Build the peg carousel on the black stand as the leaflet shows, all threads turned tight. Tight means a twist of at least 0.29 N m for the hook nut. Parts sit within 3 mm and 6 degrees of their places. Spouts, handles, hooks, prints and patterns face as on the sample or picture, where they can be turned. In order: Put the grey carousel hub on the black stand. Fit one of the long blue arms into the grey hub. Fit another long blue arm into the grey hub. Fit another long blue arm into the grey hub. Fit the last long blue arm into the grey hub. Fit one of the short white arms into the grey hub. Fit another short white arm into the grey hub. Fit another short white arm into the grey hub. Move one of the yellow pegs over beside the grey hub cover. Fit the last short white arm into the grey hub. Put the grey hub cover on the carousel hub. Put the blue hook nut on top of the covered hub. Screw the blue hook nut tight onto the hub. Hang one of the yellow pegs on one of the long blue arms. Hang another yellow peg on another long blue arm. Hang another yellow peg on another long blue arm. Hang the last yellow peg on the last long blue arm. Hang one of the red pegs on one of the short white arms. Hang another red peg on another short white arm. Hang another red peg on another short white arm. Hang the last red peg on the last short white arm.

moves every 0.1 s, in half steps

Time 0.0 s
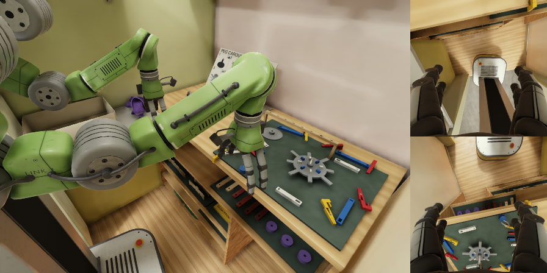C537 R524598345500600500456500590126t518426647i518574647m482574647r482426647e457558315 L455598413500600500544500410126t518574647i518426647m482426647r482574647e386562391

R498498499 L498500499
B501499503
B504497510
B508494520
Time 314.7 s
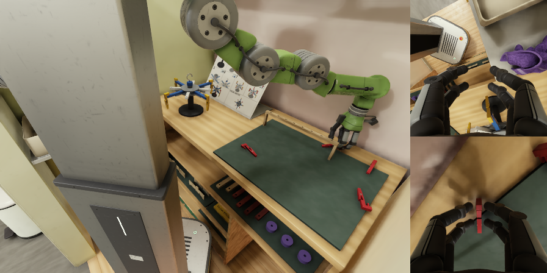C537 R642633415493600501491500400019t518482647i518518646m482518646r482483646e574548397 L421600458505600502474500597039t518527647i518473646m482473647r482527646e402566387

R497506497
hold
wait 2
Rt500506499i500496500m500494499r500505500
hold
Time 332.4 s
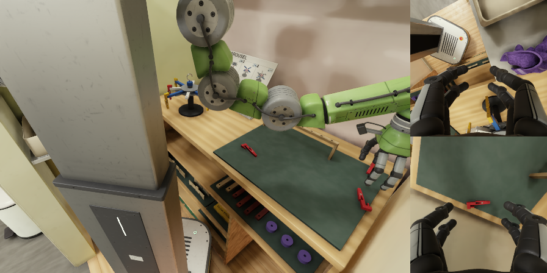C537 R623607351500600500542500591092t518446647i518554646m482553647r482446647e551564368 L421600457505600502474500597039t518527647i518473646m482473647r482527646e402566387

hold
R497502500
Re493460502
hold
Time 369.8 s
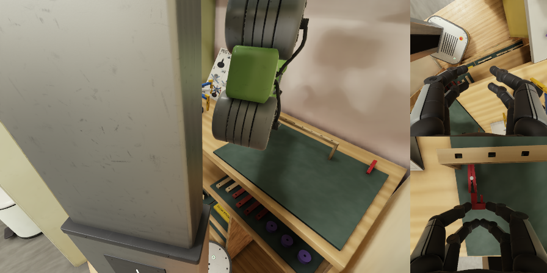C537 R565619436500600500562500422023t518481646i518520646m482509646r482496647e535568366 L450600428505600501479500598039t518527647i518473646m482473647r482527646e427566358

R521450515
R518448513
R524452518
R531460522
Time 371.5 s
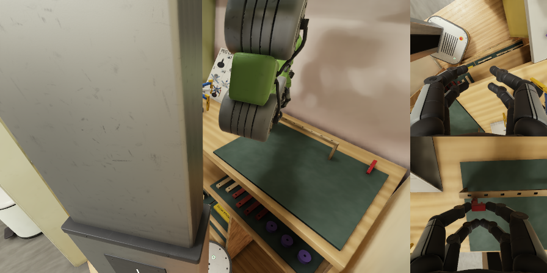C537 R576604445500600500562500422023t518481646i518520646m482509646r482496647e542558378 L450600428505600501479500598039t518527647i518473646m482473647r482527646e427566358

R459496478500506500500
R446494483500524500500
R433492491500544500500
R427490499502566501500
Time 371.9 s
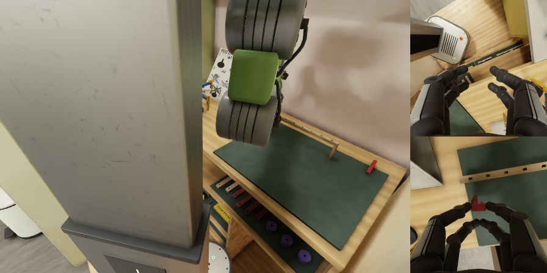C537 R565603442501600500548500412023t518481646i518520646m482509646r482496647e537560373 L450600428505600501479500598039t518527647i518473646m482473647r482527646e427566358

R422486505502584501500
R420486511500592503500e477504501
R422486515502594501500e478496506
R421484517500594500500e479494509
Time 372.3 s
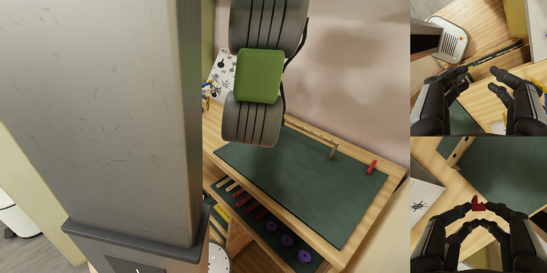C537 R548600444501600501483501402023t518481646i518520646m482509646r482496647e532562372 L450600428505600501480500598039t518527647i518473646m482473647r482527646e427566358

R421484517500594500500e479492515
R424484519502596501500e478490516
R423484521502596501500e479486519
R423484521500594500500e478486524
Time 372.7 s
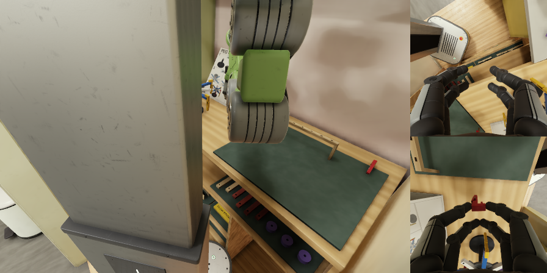C537 R531597449502600501422502437023t518481646i518520646m482509646r482496647e527559376 L450600428505600501480500598039t518527647i518473646m482473647r482527646e427565358

R423486521500594500500
R423486521501596498500
R425484522501596498500
R425486522502594501500
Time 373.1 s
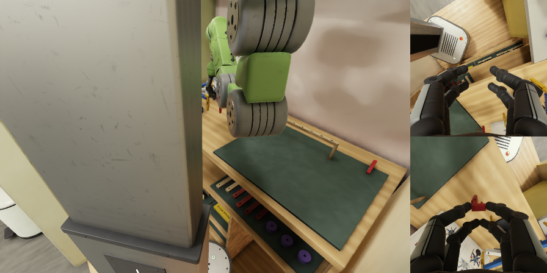C537 R514594454504600499400504504023t518481646i518520646m482509646r482496647e521558383 L450600428505600501479500598039t518527647i518473646m482473647r482527646e427565358

R424486523502594501500
R424488523500594500500
R425490525500594500500
R430496525500596500500
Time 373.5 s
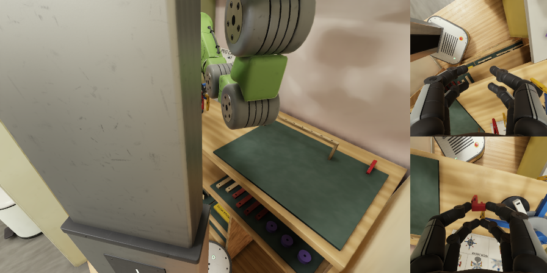C537 R497592460503600496427505569023t518481646i518520646m482509646r482496647e514554392 L450600428505600501479500598039t518527647i518473646m482473647r482527646e427565358

R438502524502594501500
R451508523502592501500
R465512521502586501500
R478514516502566501500
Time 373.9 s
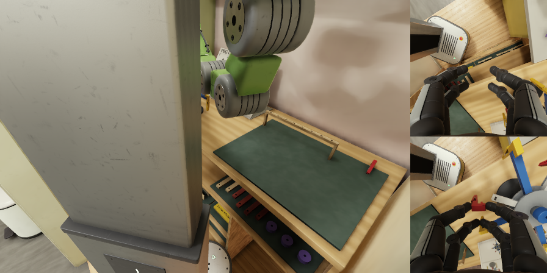C537 R485593465500600495488505599023t518481646i518520646m482509646r482496647e508555399 L450600428505600501479500598039t518527647i518473646m482473647r482527646e427565358

R487516511500546503500
R494514508500524503500
R500512507502508501500
R502510504
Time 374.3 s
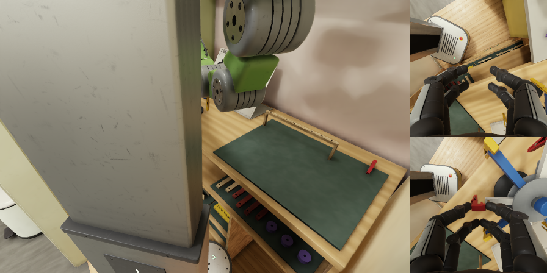C537 R483597468498600495509505599023t518481646i518520646m482509646r482496647e507559402 L450600428506600501479500598039t518527647i518473646m482473647r482527646e427565358

R502508501
R500502500
hold
hold
hold
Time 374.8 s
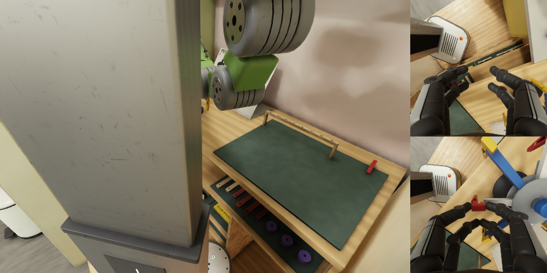C537 R483598469498600495509505599023t518481646i518520646m482509646r482496647e507560402 L450600428506600501479500598039t518527647i518473646m482473647r482527646e427565358

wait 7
R502496497
hold
hold
hold
R504498505503500500500
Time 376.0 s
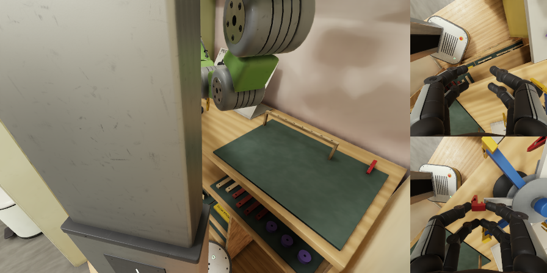C537 R483598468498600495509505599023t518481646i518520646m482509646r482496647e507560402 L450600428506600501479500598039t518527647i518473646m482473647r482527646e427565358

R505498511506502499500
R503500510506502499500
R502502504e499500502
R502500501503500500500e501494498
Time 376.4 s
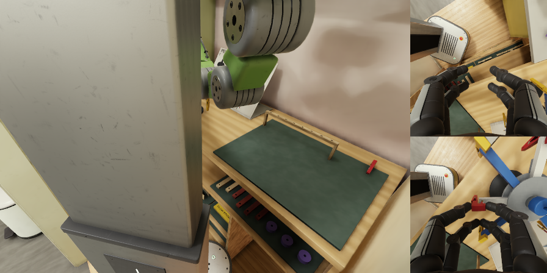C537 R483598471499600498510502599023t518481646i518520646m482509646r482496647e507560403 L450600428506600501479500598039t518527647i518473646m482473647r482527646e427565358

R501502498
R502504497
R502506497
R501508498
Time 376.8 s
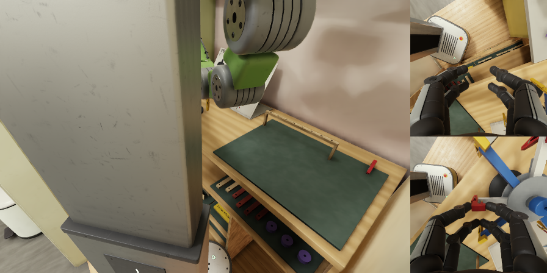C537 R483599471499600499510501599023t518481646i518520646m482509646r482496647e507560402 L450600428506600501479500598039t518527647i518473646m482473647r482527646e427565357

R501510498
R500510497
R501510498
R502506497
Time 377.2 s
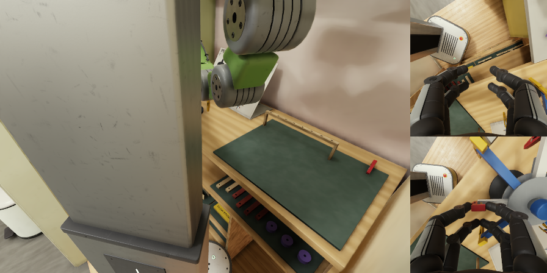C537 R483602471499600499510501599023t518481646i518520646m482509646r482496647e507562402 L450600428506600501479500598039t518527647i518473646m482473647r482527646e427565357

hold
hold
hold
hold
hold
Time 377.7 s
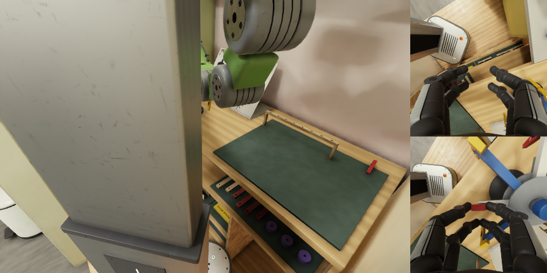C537 R483602471499600499510501599023t518481646i518520646m482509646r482496647e507562402 L450600428506600501479500598039t518527647i518473646m482473647r482527646e427565357

hold
hold
hold
R501496498
R501490498
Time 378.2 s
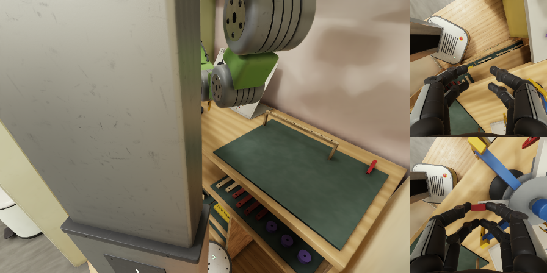C537 R483601471499600499510501599023t518481646i518520646m482509646r482496647e507562402 L450600428506600501479500598039t518527647i518473646m482473647r482527646e427565357

R501486498
R502484497
R501486496
R502488497
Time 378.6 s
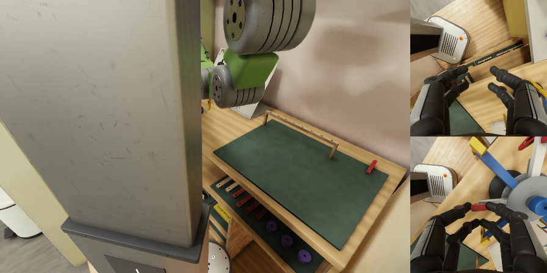C537 R483599471499600499510501599023t518481646i518520646m482509646r482496647e507560402 L450600428506600501479500598039t518527647i518473646m482473647r482527646e427565357

R504492498499500504500
R505496496500498510500
R509500494503498517500
R512504494504498522500
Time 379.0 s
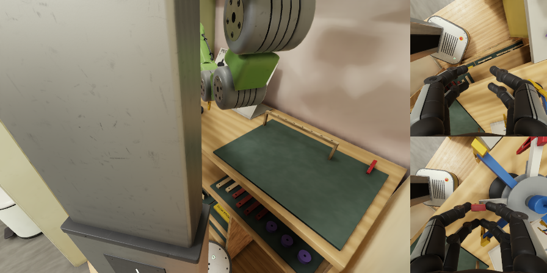C537 R484598471490599500509501600023t518481646i518520646m482509646r482496647e510562401 L450600428506600501479500598039t518527647i518473646m482473647r482527646e427565357

R514504495502498528500
R516504495502498531500
R515502493503498530500
R512504494503498527500
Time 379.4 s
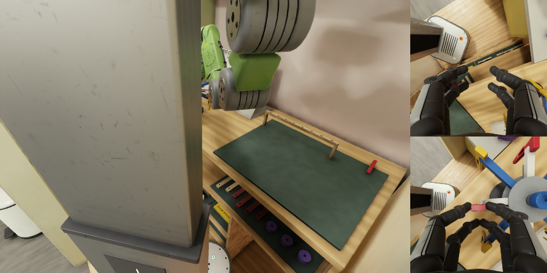C537 R487599470468595501507501600023t518481646i518520646m482509646r482496647e517568399 L450600428506600501479500598039t518527647i518473646m482473647r482527646e427565357

R509504494502498524500
R508502496501498518500
R504500498500498510500
hold
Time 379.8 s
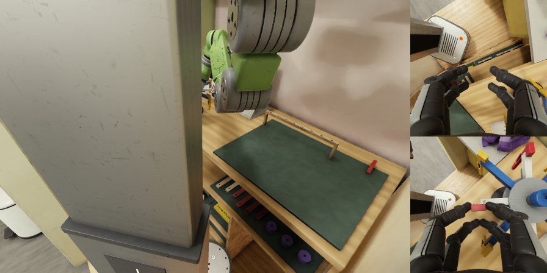C537 R488600470458591502506501600023t518481646i518520646m482509646r482496647e521571397 L450600428505600501479500598039t518527647i518473646m482473647r482527646e427565357

hold
hold
hold
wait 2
R497500500500500497500e494508508
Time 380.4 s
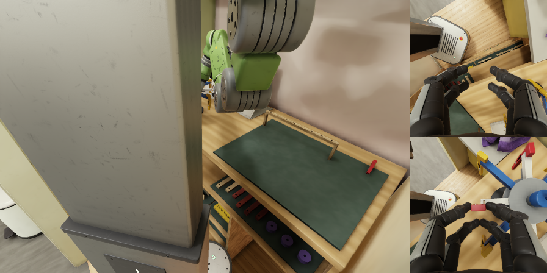C537 R488600470458591501506501600023t518481646i518520646m482509646r482496647e521571397 L450600428506600501480500598039t518527647i518473646m482473647r482527646e427565357

R493502502499500494500e489504515
R489500505499500492500e487492515
R488498506497500490500e485486514
R490502503498500493500e487490511
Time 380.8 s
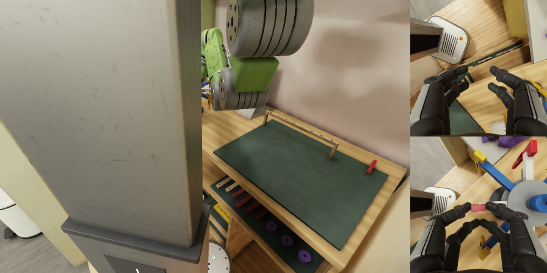C537 R485600471464593500506503600023t518481646i518520646m482509646r482496647e518571400 L450600428505600501480500598039t518527647i518473646m482473647r482527646e427566358

R496500499499500494500e492494507
R500500497e496498502
R501502498e499500502
R501504498e500500500
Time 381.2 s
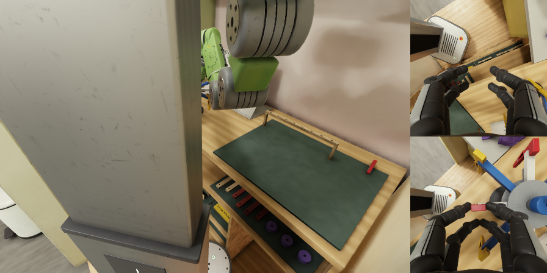C537 R485601471466594499506503600023t518481646i518520646m482509646r482496647e517570401 L450600428506600501480500598039t518527647i518473646m482473647r482527646e427566358

Re500500500
R500502497
R500504497
R501506498
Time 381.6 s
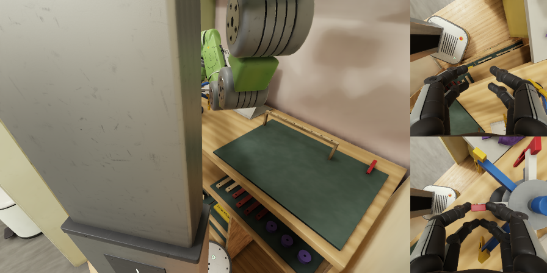C537 R485602471466594499506503600023t518481646i518520646m482509646r482496647e517570400 L450600428506600501479500598039t518527647i518473646m482473647r482527646e427566358

R501504498
hold
R501500496
hold
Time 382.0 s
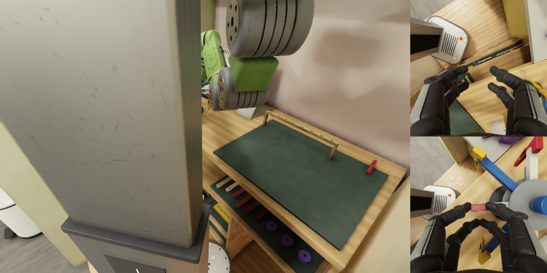C537 R485603471466594499506503600023t518481646i518520646m482509646r482496647e517571400 L450600428506600501479500598039t518527647i518473646m482473647r482527646e427566358

hold
R501498498
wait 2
R500500500
R500502500
R501504498
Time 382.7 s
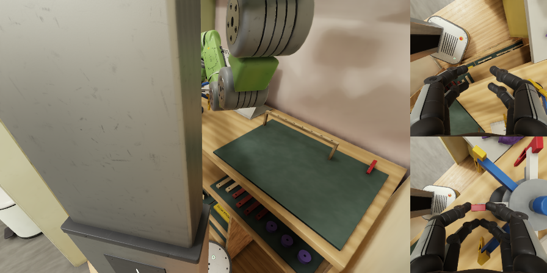C537 R485603472466594499506503600023t518481646i518520646m482509646r482496647e517571400 L450600428506600501479500598039t518527647i518473646m482473647r482527646e427566358

R501504498
R501504498499500502500
hold
hold
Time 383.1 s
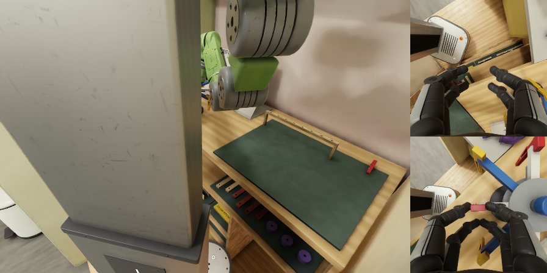C537 R485604471465594499505503600023t518480647i518519646m482509646r482496647e518571400 L450600428506600501479500598039t518527647i518473646m482473647r482527646e427566358

hold
R501498498t500502499i500499500m500498499r500502499
Rt500501500i500501500m500499500r500501500
R501498498t500499500m500501500r500499500
Rt500498500i500502500m500502500r500498500
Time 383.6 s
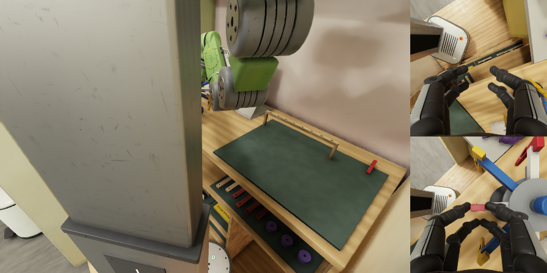C537 R485604472465594499505503600024t518479647i518519646m482509647r482495647e518571400 L450600428506600501479500598039t518527647i518473646m482473647r482527646e427566358

Rt500497500i500503500m500503500r500497500
Rt500497500i500504500m500503500r500497500
Rt500492500i500511501m500513500r500487500
R500498497i500514501m500515500r500482500
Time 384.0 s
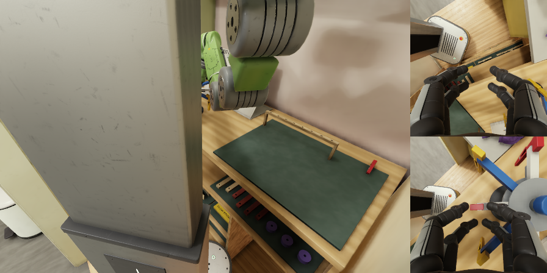C537 R485604472465594499505503600035t518473647i518524646m482516647r482488647e518571400 L450600428506600501479500598039t518527647i518473646m482473647r482527646e427566358

Rt500496500i500514501r500483500
Rt500501500i500511500
Rt500503500i500508500
R501498498i500505500
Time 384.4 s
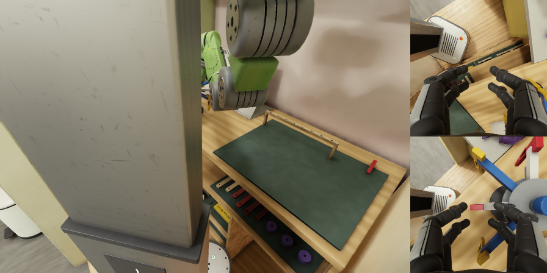C537 R485604472465594499505503600047t518473647i518536646m482526647r482474647e518571400 L450600428506600501479500598039t518527647i518473646m482473647r482527646e427566358

Ri500502500
Ri500500501
R501496498i500499501
R500492497i500498501
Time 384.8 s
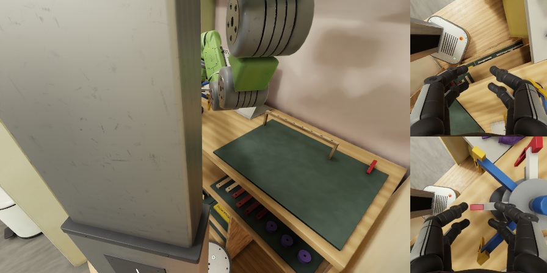C537 R485603472465594499506503600047t518474647i518537647m482526647r482474647e518571401 L450600428506600501479500598039t518527647i518473646m482473647r482527646e427566358

R500492497i500497500
Ri500495500
Ri500494500
R501498498i500494500
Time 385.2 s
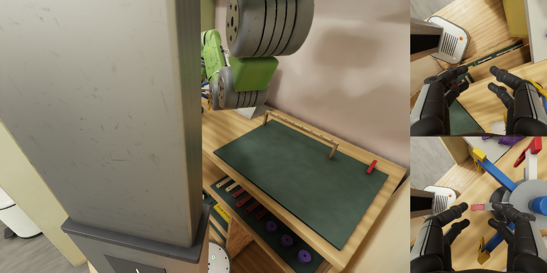C537 R485602472465594499505503600042t518474647i518531647m482526647r482474647e518570401 L450600428506600501479500598039t518527647i518473646m482473647r482527646e427566358

Ri500494500
R501488498
R501472498
R506454495
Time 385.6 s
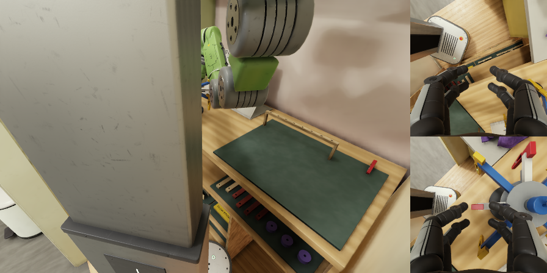C537 R485598472465594499505503600037t518474647i518527647m482526647r482474647e517569401 L450600428506600501479500598039t518527647i518473646m482473647r482527646e427566358

R520442490
R541446481501492498500
R568460471501478498500
R590476462500458497500
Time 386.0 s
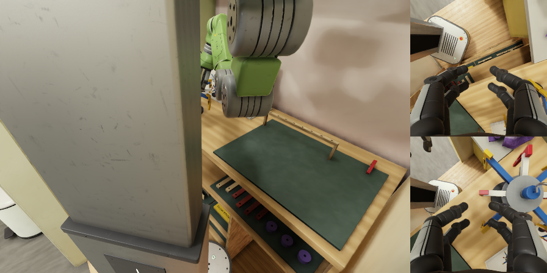C537 R496589467466594496494502600037t518474647i518526647m482526647r482474647e521561399 L450600428506600501480500598039t518527647i518473646m482473647r482527646e427566358

R606486456500436493500
R612496455501418491500
R610504454503410492500
R610506454506406492500
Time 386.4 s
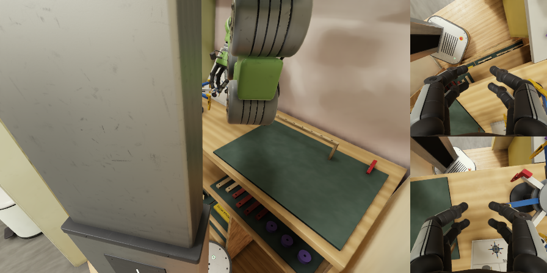C537 R521588457478596481438501578037t518474647i518526647m482526647r482474647e528542394 L450600428506600501479500598039t518527647i518473646m482473647r482527646e427566358

R611508453506406492500e519468477
R611508453508406493500e520496473
R611508452506404495500e518512466
R613510454508404496500
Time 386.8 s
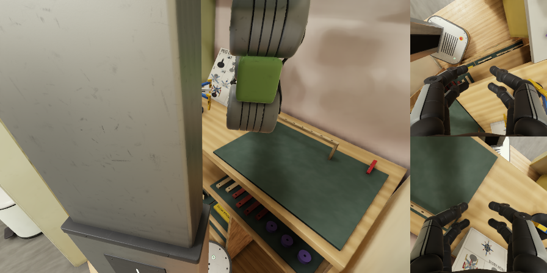C537 R545590447497598478402501519037t518474647i518526647m482526647r482474647e533540386 L450600428506600501479500598039t518527647i518473646m482473647r482527646e427566358

R611512452508406499500
R613510451508404499500
R611510450507404500500
R611510450507406500500
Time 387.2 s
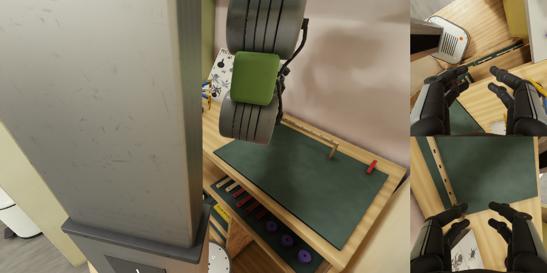C537 R570593437508599487413500450037t518474647i518526647m482526647r482474647e537548376 L450600428506600501479500598039t518527647i518473646m482473647r482527646e427566358

R612510448506406502500
R612510445505406504500
R610510444504406505500
R608510443504406505500
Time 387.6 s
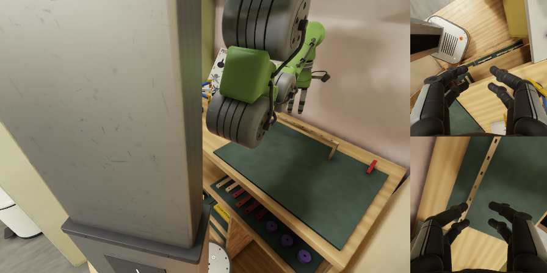C537 R594595425508600497466500406037t518474647i518526647m482526647r482474647e543552368 L450600428506600501479500598039t518527647i518473646m482473647r482527646e427566358

R608512440502406507500
R606510436500406507500
R604508435498406506500
R604510435499412504500
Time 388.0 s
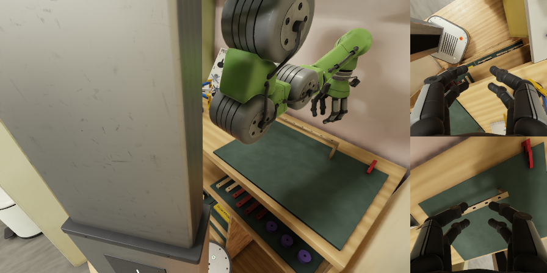C537 R618598412502600501535500406037t518474647i518526647m482526647r482474647e553548366 L450600428506600501479500598039t518527647i518473646m482473647r482527646e427566358

R604510435498424503500
R604512435497444500500
R602514435498468499500
R599516436498484499500
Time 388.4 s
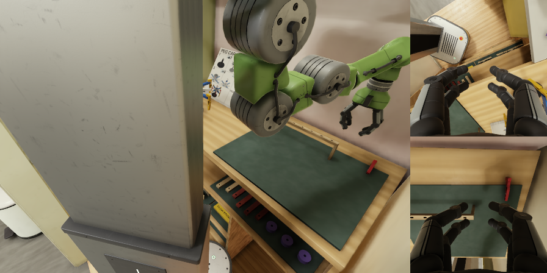C537 R640601397499600500566500425037t518474647i518526647m482526647r482474647e569544366 L450600428506600501479500598039t518527647i518473646m482473647r482527646e427566358

R599520436
R588528443
R569536456
R546536471
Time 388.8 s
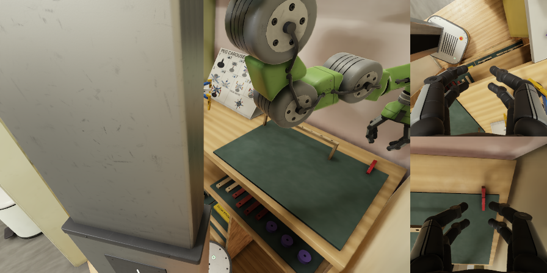C537 R658609386499600500567501426037t518474647i518526647m482526647r482474647e584542364 L450600428505600501479500598039t518527647i518473646m482473647r482527646e427566358

R523532485
R510526493
R502518497
R501510498501500498500
